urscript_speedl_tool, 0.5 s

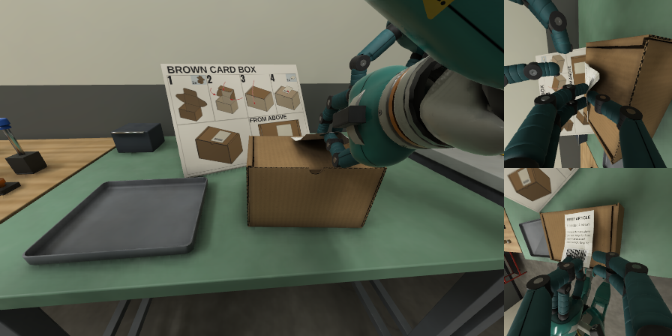R 177 50 301, -44 90 0, 90 44 -1, 14, tips 0 -16 145, 12 14 146, -12 15 146. L 123 89 275, 0 42 91, 0 91 -42, 0, tips 0 6 144, 12 -7 145, -12 -5 146. Base. Head 3 29. Camera 256, 0 48 88, 100 0 0

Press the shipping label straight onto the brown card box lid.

speedl(in_tool([0.082, -0.081, 0.106, 0.00, 0.00, -0.01]), a=5) # right
rq_move(227) # right
set_thumb([0.000, 0.000, 0.000]) # right
set_index([0.000, 0.000, 0.000]) # right
set_middle([0.000, 0.000, 0.000]) # right
speedl(in_tool([-0.005, 0.001, 0.001, 0.00, 0.04, 0.02]), a=5) # left
rq_move(255) # left
set_thumb([0.000, 0.000, 0.000]) # left
set_index([0.000, 0.000, 0.000]) # left
set_middle([0.000, 0.000, 0.000]) # left
set_base([0.000, 0.000, 0.000])
set_head([0.00, 0.00])
